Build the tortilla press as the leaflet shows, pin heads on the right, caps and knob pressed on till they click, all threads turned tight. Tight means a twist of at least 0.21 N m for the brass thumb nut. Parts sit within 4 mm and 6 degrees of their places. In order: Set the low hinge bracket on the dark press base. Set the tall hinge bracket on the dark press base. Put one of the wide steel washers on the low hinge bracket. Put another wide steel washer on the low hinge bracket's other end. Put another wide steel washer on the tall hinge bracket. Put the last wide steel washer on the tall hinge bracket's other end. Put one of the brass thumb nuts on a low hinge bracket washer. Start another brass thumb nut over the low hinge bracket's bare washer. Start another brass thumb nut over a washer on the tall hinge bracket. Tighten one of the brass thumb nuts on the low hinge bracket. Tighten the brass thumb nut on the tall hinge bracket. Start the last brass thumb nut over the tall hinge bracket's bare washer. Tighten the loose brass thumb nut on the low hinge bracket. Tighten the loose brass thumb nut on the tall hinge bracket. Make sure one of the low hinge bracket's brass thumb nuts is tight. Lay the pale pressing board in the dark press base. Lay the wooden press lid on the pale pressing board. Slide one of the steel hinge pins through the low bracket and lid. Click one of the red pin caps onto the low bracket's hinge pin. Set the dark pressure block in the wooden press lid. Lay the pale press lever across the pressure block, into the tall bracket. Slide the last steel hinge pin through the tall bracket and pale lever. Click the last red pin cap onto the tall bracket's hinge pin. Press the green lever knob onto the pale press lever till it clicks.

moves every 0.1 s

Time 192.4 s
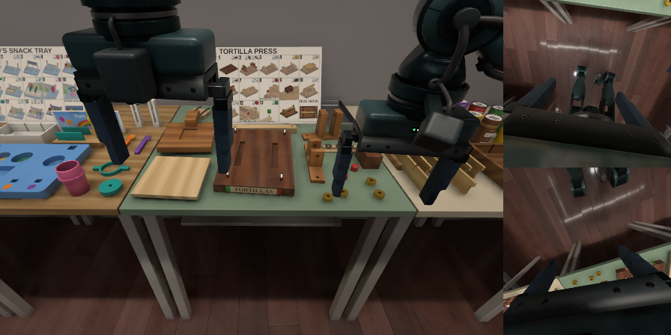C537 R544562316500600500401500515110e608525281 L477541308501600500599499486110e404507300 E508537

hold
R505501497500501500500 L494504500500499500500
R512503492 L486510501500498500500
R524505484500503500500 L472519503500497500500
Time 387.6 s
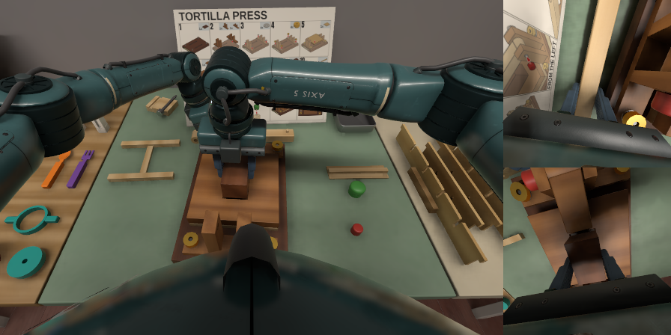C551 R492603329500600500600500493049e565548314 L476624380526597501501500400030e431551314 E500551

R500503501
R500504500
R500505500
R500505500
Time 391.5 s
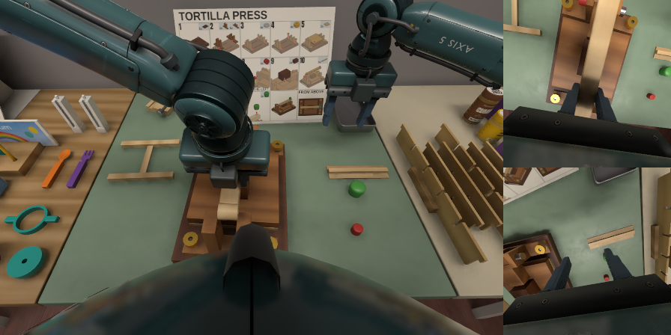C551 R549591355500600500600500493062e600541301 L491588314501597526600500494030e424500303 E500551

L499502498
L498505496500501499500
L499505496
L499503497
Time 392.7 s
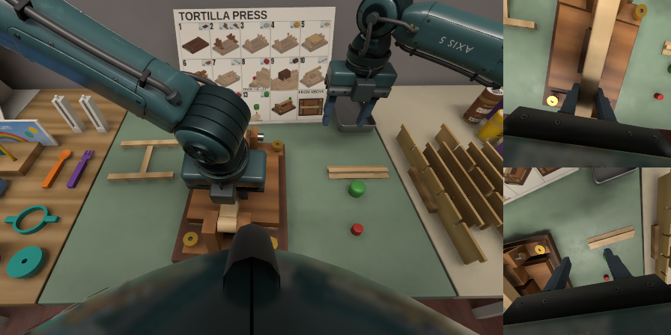C551 R549591355500600500600500493062e600541301 L490595312502597525600500493030e425504306 E500551

L500508500
L500505500
L500502500
hold
hold
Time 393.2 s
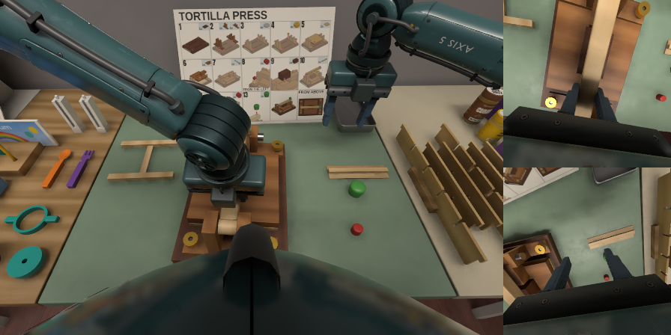C551 R549591355500600500600500493062e600541301 L490598312502597526600499494030e426505307 E500551

hold
hold
L500500500500500500513
hold
hold
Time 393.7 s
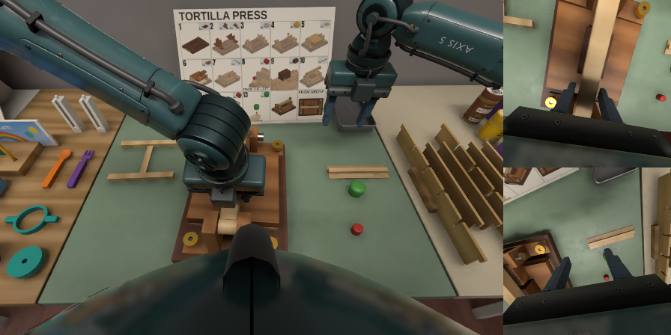C551 R549591355500600500600500493062e600541301 L490598312502597526600499494043e426505307 E500551

hold
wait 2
L500500500500500500460
L500500500500500500460
L500500500500500500462
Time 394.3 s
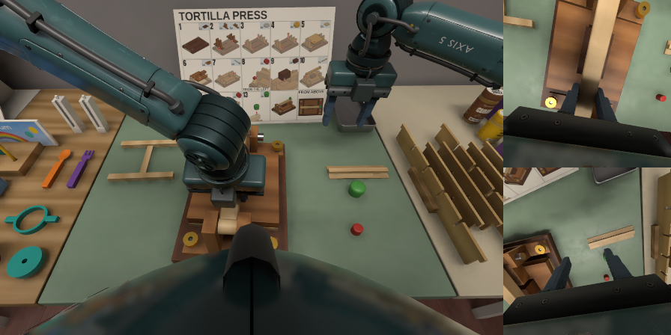C551 R549591355500600500600500493062e600541301 L490598312502597526600499494030e426505307 E500551

hold
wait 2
L500499500
L500497499
hold
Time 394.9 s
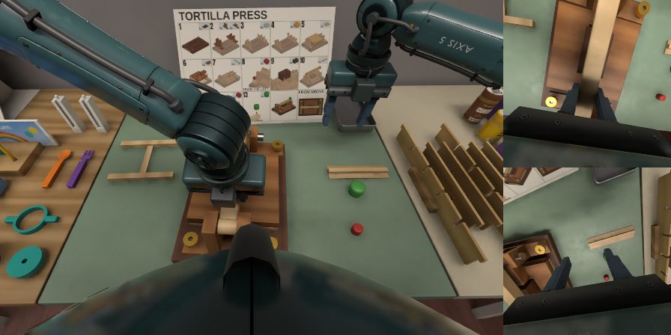C551 R549591355500600500600500493062e600541301 L490597312502597525600499494030e425505307 E500551

L500500500
L500502500
hold
L500500500501500500513
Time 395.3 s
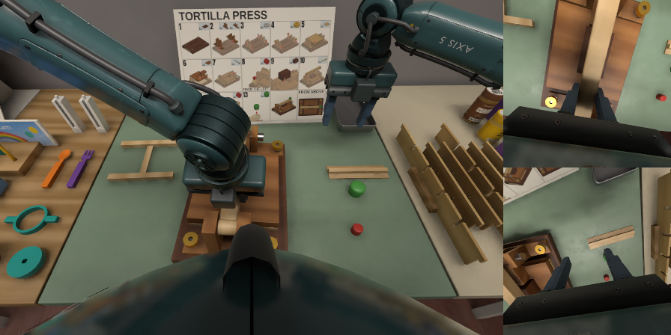C551 R549591355500600500600500493062e600541301 L490598312502597526600499494030e426505307 E500551

hold
L500500500500500500500
hold
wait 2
L500500500500500500460
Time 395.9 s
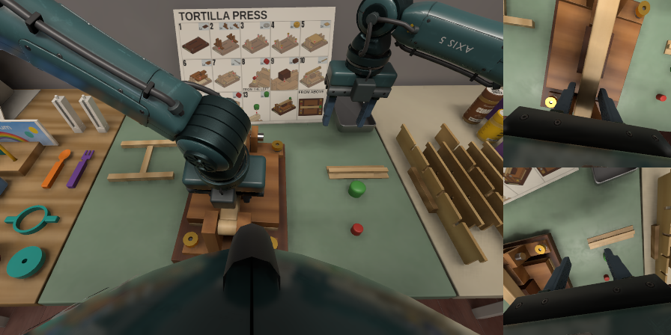C551 R549591355500600500600500493062e600541301 L490598312502597526600499494043e426505307 E500551

L500500500500500500460
L500500500500500500460
hold
hold
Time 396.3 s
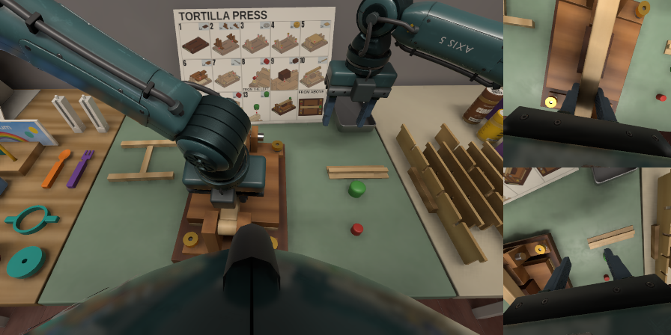C551 R549591355500600500600500493062e600541301 L490598312502597526600499494030e426505307 E500551

hold
L500499500
L501497501
hold
L501500501
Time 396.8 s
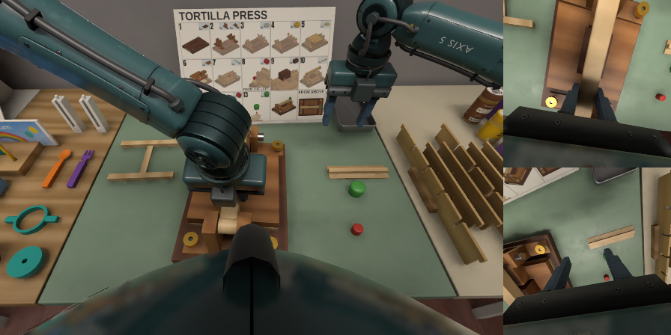C551 R549591355500600500600500493062e600541301 L490597312502597525600500493030e426505307 E500551

L500502500e502498500
hold
L500500500500500500513
hold
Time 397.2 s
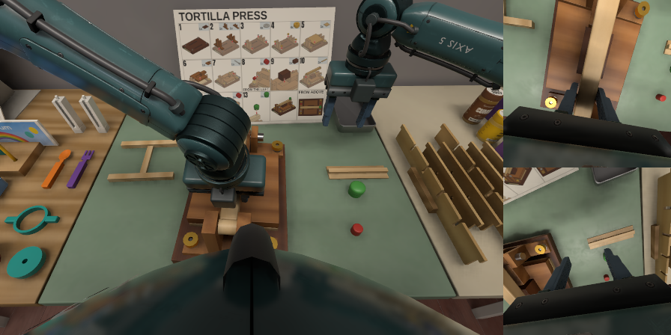C551 R549592355500600500600500493062e600541301 L490598312502597526600499493035e426505307 E500551

hold
hold
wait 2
L500500500500500500460
L500500500500500500460
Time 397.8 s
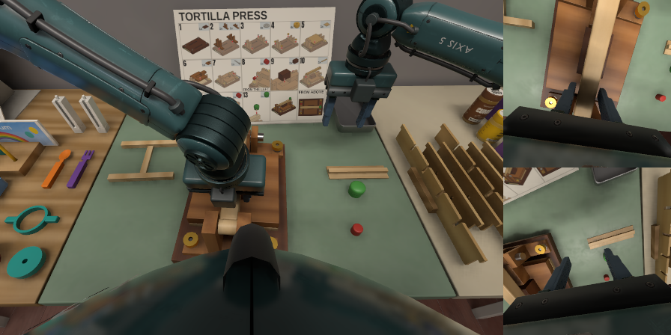C551 R549592355500600500600500493062e600541301 L490598312502597526600499493037e426505307 E500551

L500500500500500500463
hold
hold
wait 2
L500498499
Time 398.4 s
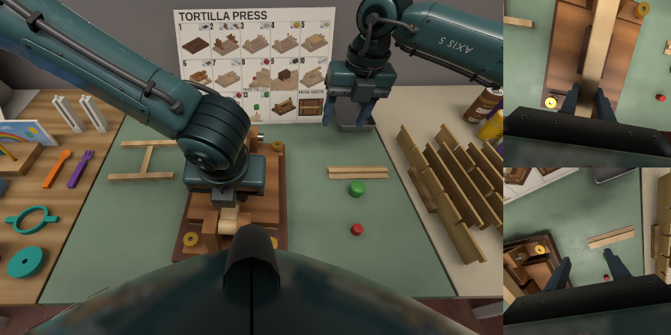C551 R549592355500600500600500493062e600541301 L490598312502597526600499493030e426505307 E500551

hold
L500500500
L500501500
L500501500
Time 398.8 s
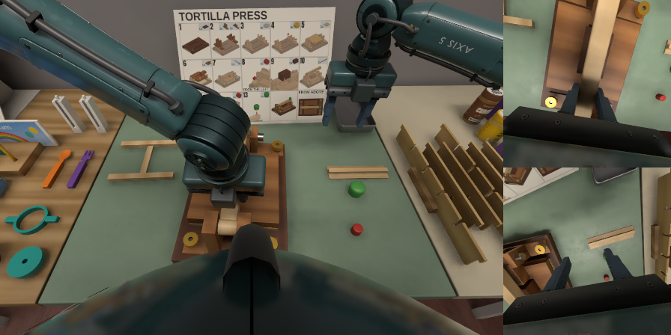C551 R549592355500600500600500493062e600541301 L490598312502597526600499493030e426505307 E500551

L500500500500500500513
hold
hold
hold
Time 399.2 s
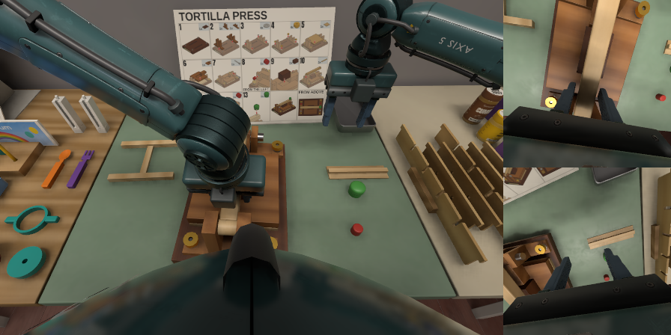C551 R549592355500600500600500493062e600541301 L490598312502597525600499493043e426505307 E500551

hold
hold
L500490500
L501480499
L506475499497497497500
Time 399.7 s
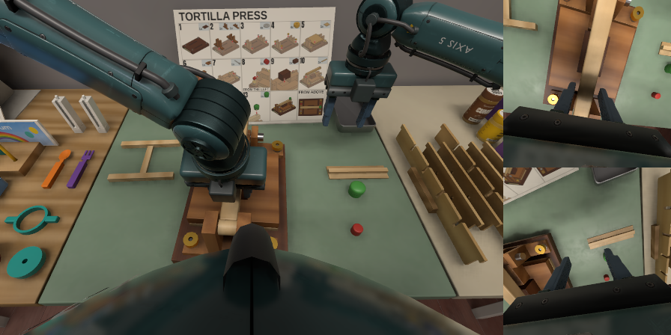C551 R549592355500600500600500493062e600541301 L490593312503597525600499493043e425503305 E500551

L515477499494492493500
L533489498490487489500e507506505
L550502497485483486500e521516513
L561511497482481485500e529527518
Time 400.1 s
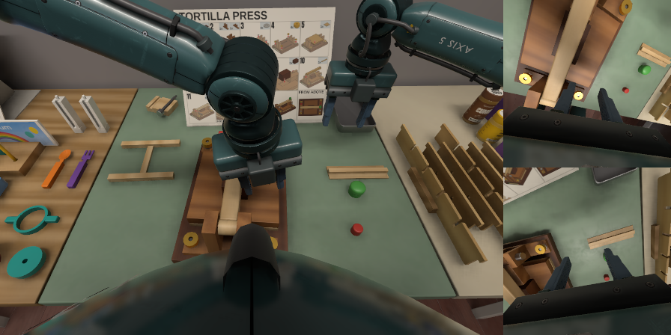C551 R549592355500600500600500493062e600541301 L504588311514598512598484514043e428505307 E500551

L566514497480479485495e532534518
L568516496477478486500e535540516
L567518496476479487500e535546513
L564525496475480488500e535553509
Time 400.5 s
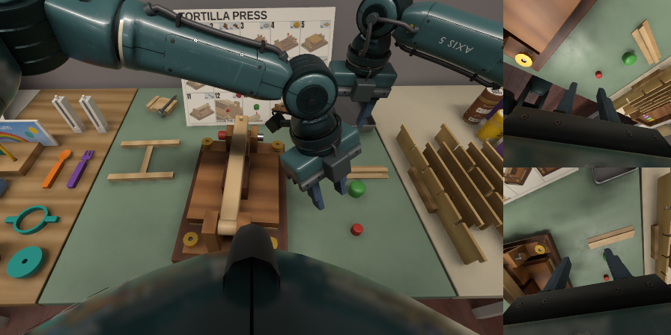C551 R549592355500600500600500493062e600541301 L537596309537592483581478555038e443522314 E500551

L558532496474480490500e534558504
L545538496475482493500e525559498
L530541497477485494500e517556494
L516534497483490496500
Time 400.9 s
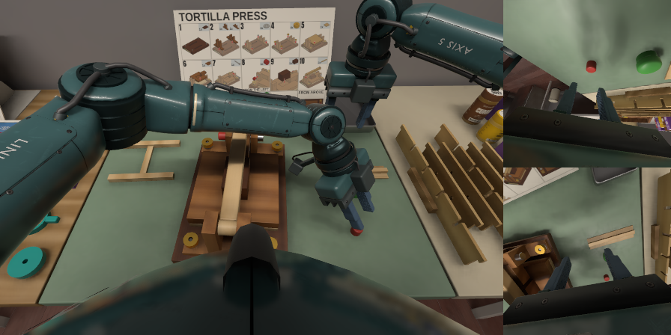C551 R549592355500600500600500493062e600541301 L555612308552577463562496578038e455548313 E500551

L506522498490494498500
L501511499
hold
L500501501500500500500
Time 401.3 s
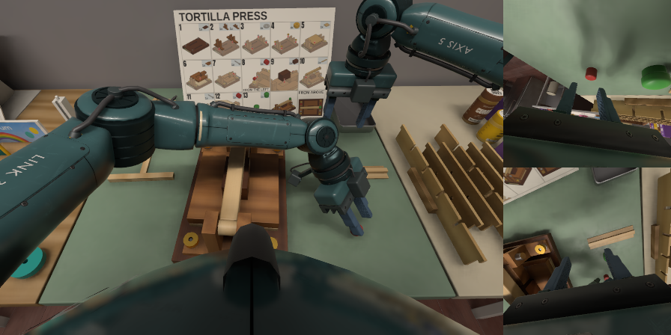C551 R549592355500600500600500493062e600541301 L556616308554574460560500580038e456555312 E500551

hold
hold
hold
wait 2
L500508500
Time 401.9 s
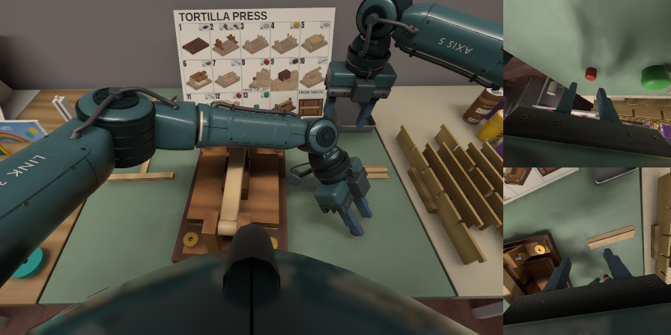C551 R549592355500600500600500493062e600541301 L556616308554574460560500580038e456555312 E500551

L501517501
L501519501
L500516501
L500509500
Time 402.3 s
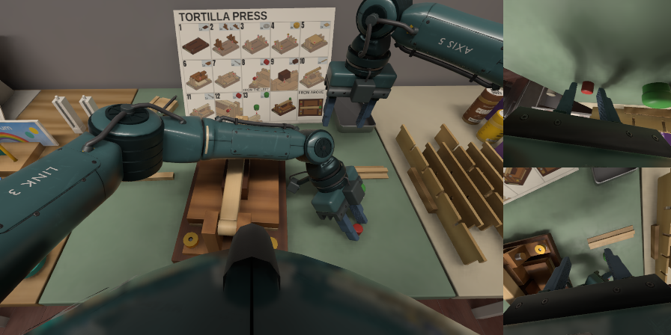C551 R549592355500600500600500493062e600541301 L556624308554574460560500580038e458560310 E500551

L500503500
hold
L500500500500500500463
hold
hold
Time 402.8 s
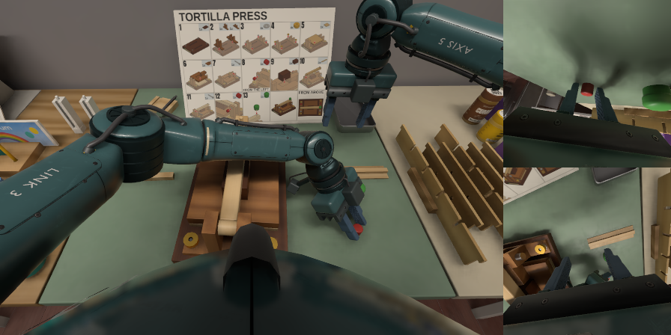C551 R549592355500600500600500493062e600541301 L556624308554574460560500580027e458560310 E500551

hold
hold
hold
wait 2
R498500508 L500490500
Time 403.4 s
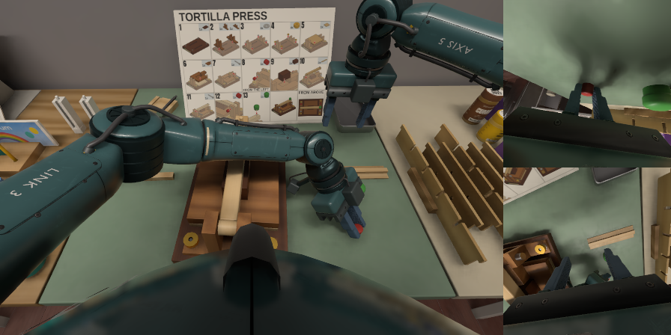C551 R549592355500600500600500493062e600541301 L556624308554574460560500580021e458560310 E500551

R496500518 L500478500
R494500527 L499461501e494474508
R494500531 L500446501e493464509
R495500526 L500439500
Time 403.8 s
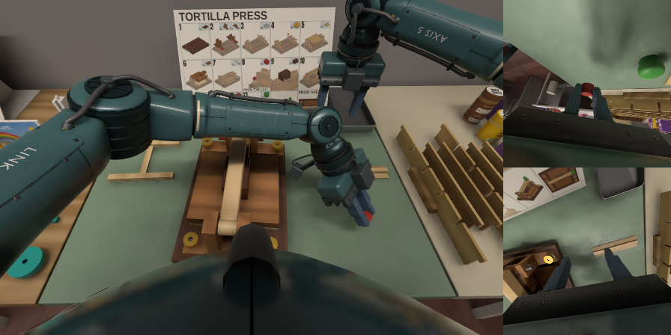C551 R547592366500600500600500493062e592541306 L556608308554574460559500581021e455549313 E500551

R497500516 L500439499
R498500508 L500444500
L500452500e496472500
L500466500
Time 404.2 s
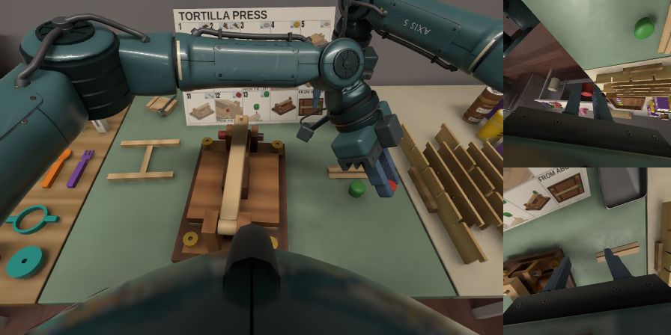C551 R546591370500600500600500493062e587540308 L556582308554574460559500580021e453535315 E500551

L501479500
L500491500
L500498500
hold
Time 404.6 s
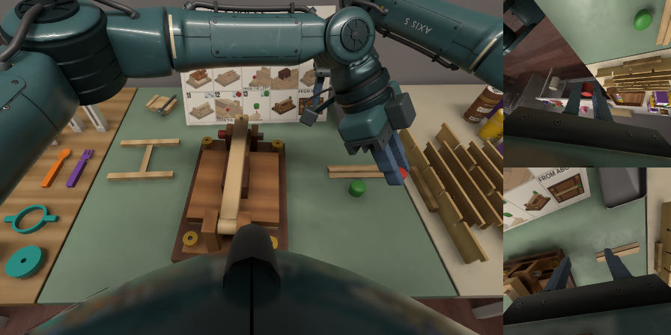C551 R546591370500600500600500493062e588540308 L556577308554574460560500580021e453531314 E500551

hold
B500502503
B501507513
B503513526
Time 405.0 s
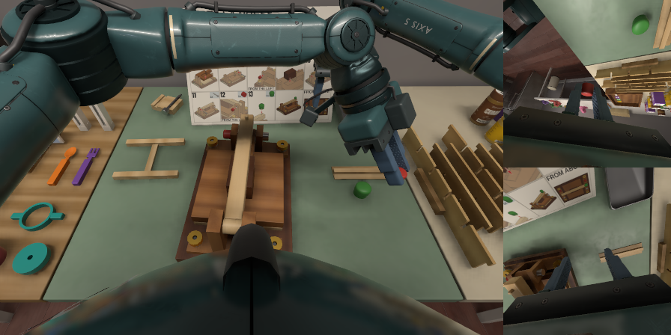C551 R546591370500600500600500493062e589540307 L556577308553575460560500580021e454532315 E500551

B504520538
B505526548
B505530556
B505532561
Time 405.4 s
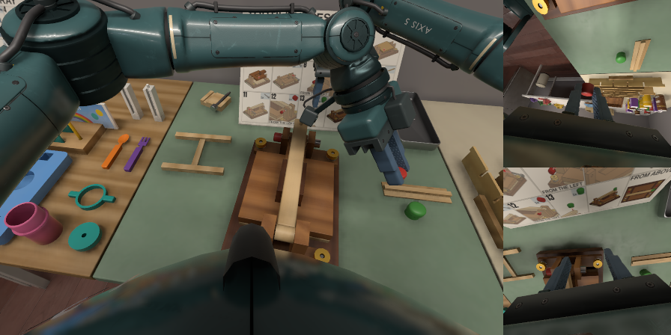C551 R546591370500600500600500493062e591540305 L556577308554574460560500580021e457532315 E500551

R500499500 B505533562
B505532561
B505530557
B505526551
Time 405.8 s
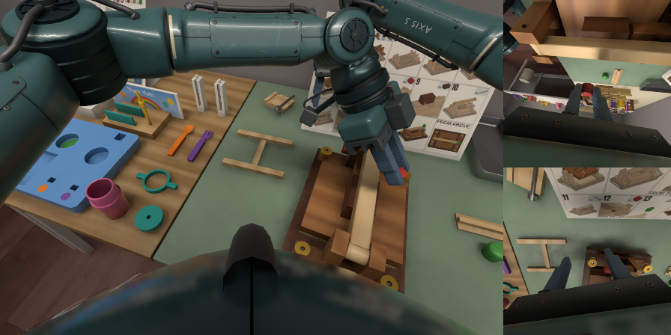C551 R546591370500600500600500493062e591540306 L556577308554574460560500580021e457532315 E500551

B504521541
B502515529
B501508516
hold
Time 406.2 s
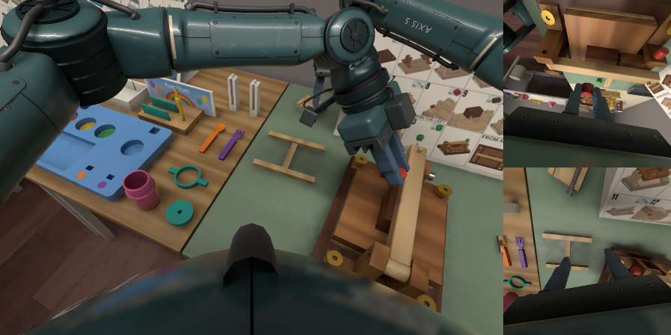C551 R546591370500600500600500493062e588540308 L556577308554574460560500580021e454532314 E500551

hold
L501500500
hold
hold
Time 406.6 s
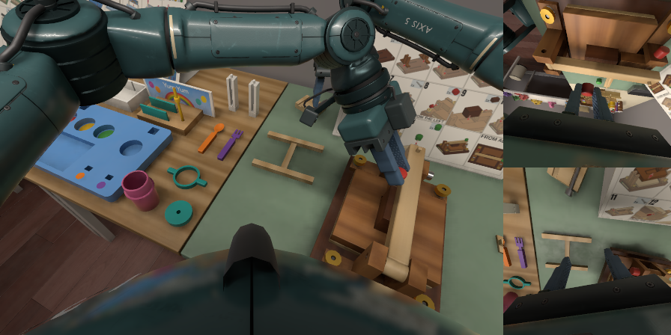C551 R546591370500600500600500493062e588540308 L556577308554574460560500580021e453532314 E500551

hold
hold
R500503504502492499468 L491499504
R499506508503483498500 L480497508
R498510513505474496500 L465495515
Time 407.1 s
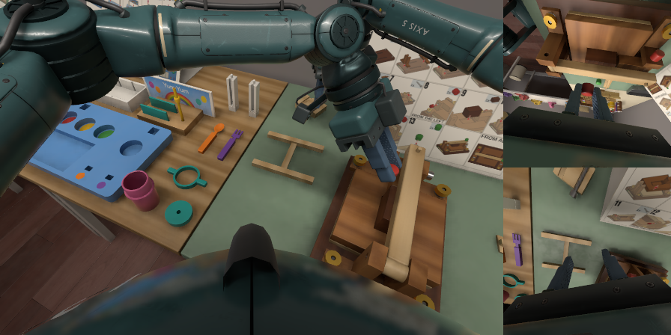C551 R546592372501600503600498505049e587540308 L552576310554574460559500580021e449531315 E500551

R498513517506465495500 L453493520
R498514518506461493500 L447492523e456499499
R498514519506461492500 L445492523e457497496
R498514519506461490500 L444492523e458497493
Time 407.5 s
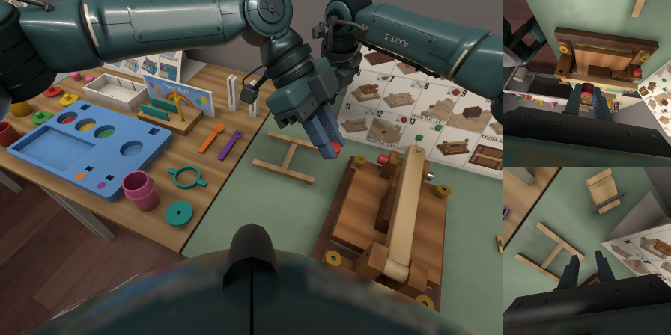C551 R545598380507599514581486558030e583542310 L529573320554574460559500581021e430531314 E500551

R498514519505461489500 L444492524e460500491
R497514518504461488500 L444492524e464500490
R498514519504461487500 L444493524e468499489
R498514519504462486500 L444492523e472500489
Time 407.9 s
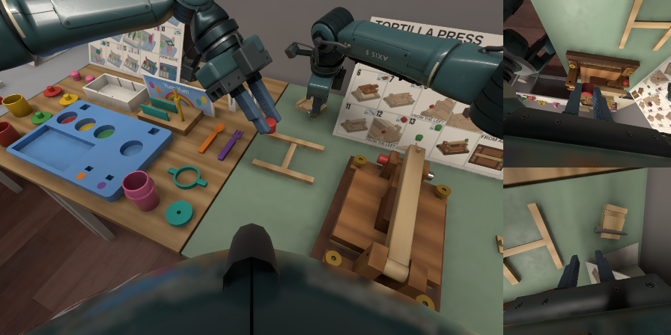C551 R545605388513596526530471591030e578544311 L505569330554574460559500581021e413531310 E500551

R498513518503463485500 L444491523e475499489
R498513518502463483500 L445492523e479500490
R498513519502463482500 L445492524e483499491
R499514518501466482500 L444493524e486498491
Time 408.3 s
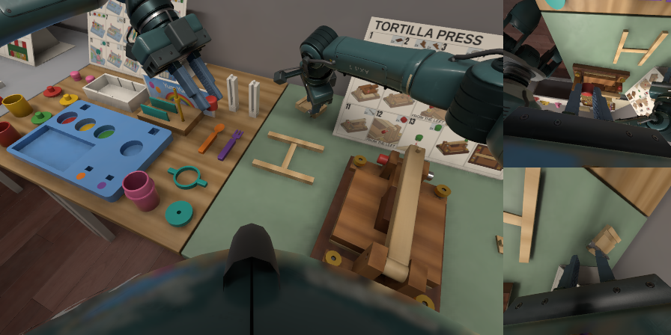C551 R544610395518591537476468592030e572546313 L483566340554574460559500580021e403531305 E500551

R499512516501470483500 L446492523e491497494
R498508511500477487500 L451493521e496497497
R499504507500486492500 L458494518499500500500e500498500
R500503503500494496500 L471496513e503499502
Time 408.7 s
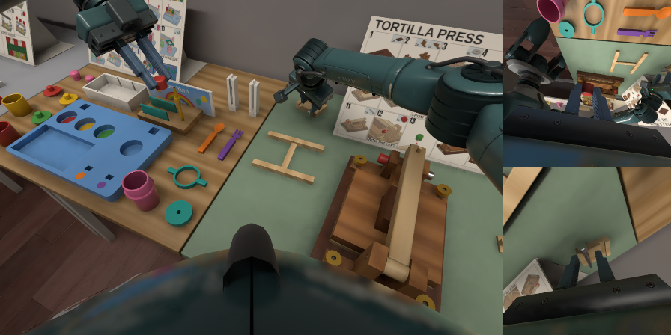C551 R543614402521587545434479572030e567548313 L458562351554574460559500581021e400530303 E500551

L483498508e503497501
R500500500 L493499504e502497500
Le501499500
hold
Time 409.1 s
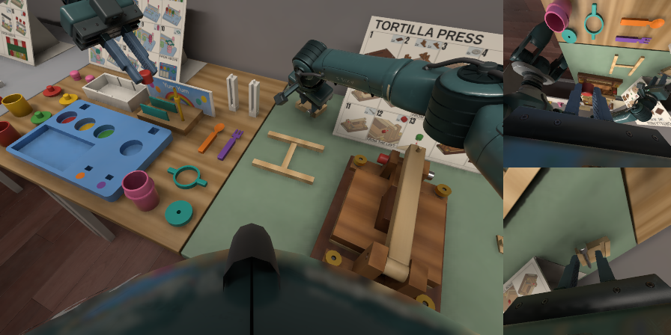C551 R543614402522586546433479571030e566548313 L453561353554574460559500580021e401529304 E500551

hold
hold
hold
hold
L501500500
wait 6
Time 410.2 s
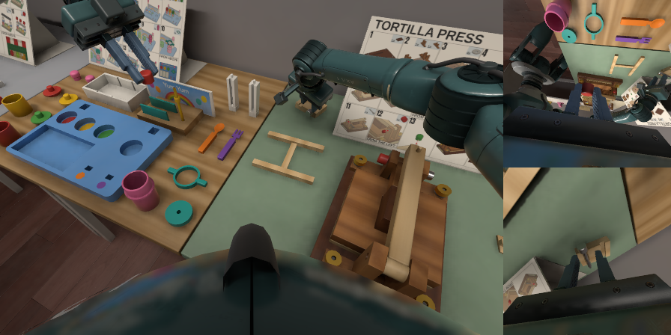C551 R543614402522586545433479571030e566548313 L453561353554574460559500580021e401529304 E500551

R500509500500499500500
R501518500
R501521500500499500500
R500517500
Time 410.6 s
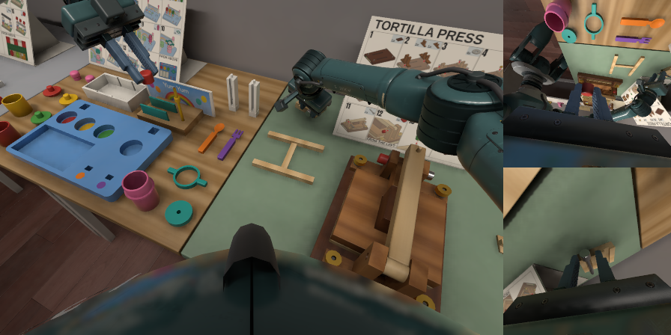C551 R544619402521586546432479571030e565551313 L453561353554574460559500580021e401529304 E500551

R500510499
hold
hold
R500500500500500500470
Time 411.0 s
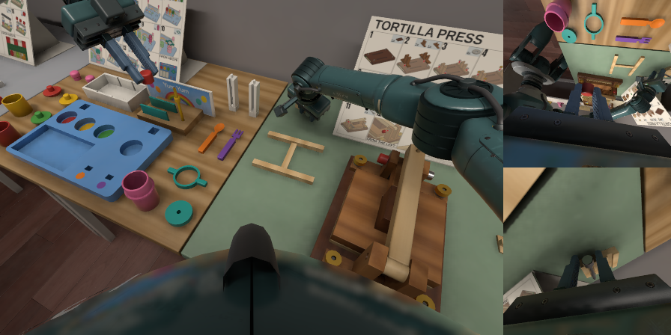C551 R544623402521586546432479570030e564553313 L453561353554574460559500580021e401529304 E500551

hold
hold
hold
hold
hold
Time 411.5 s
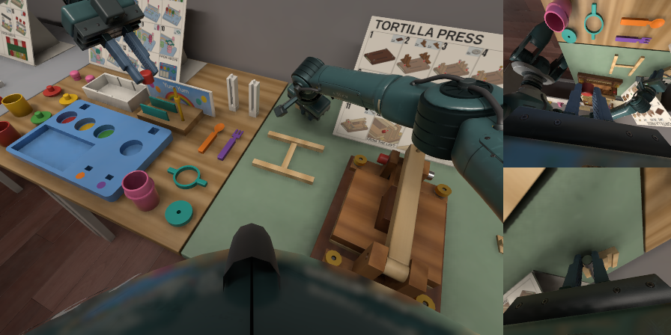C551 R544623402521586546432479570019e564553313 L453561353554574460559500580021e401529304 E500551

R500490500 L507503494505506497500
R500477500 L517507487510513492500
R500459500 L527511479516521487500
R500446500 L534513473521527483500
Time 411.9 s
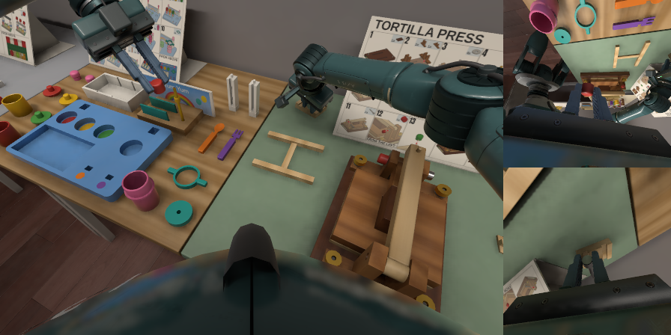C551 R543613402521586546432479570019e567547313 L460564347554574460573482566021e398532302 E500551

R501438500 L537514470523530481500
R500436498 L538515470523530481500
R502436494 L539515470523530482500
R505438487 L539514470524530481500e501516500
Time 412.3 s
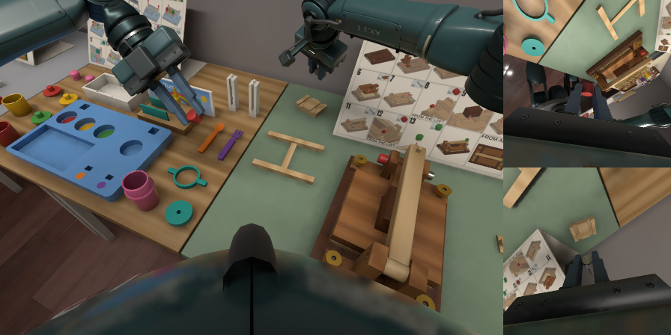C551 R544585401521586546432479570019e573533313 L477571333557572461582444515021e395540300 E500551

R509442477 L539514470524529481500e503516501
R512448467 L538515470524529482500e507518503
R516460456 L538515470524529482500e511519505
R520471449 L538515471525529482500e512519505
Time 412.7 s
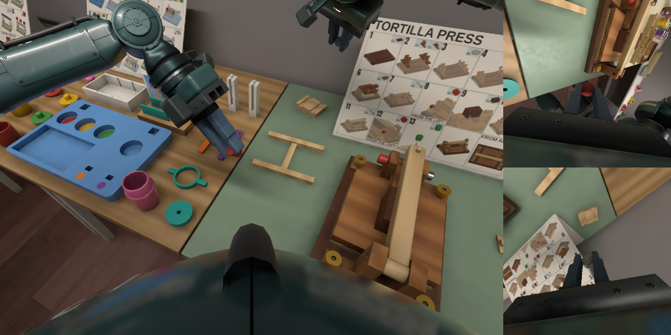C551 R549563386521586546432479570019e588520306 L495578320559570461557429458021e399548302 E500551

R521483446500502501500 L538515470525528482500e516520506
R520492445500505504500 L539515470525528482500e518520506
R518498451500517512500 L539515471526528482500e521519507
R515501457501529521500 L538515470526528482500
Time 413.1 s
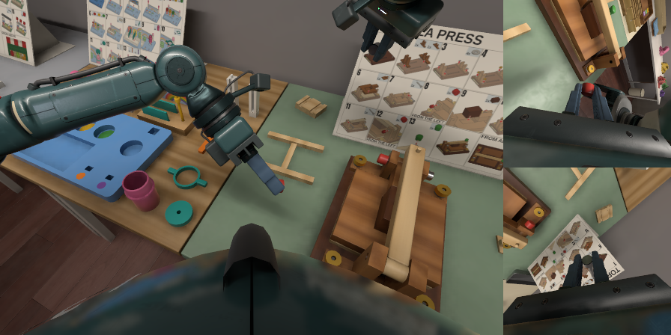C551 R557557363518587545443472578019e606519294 L512584306562569462510445417021e407557305 E500551

R513503459500534525500 L538515470526528482500
R512502459499535525500 L538514471526527483500
R513502459498535525500 L535513473524525485500
R513502459497536524500e525507467 L530511476521521487500
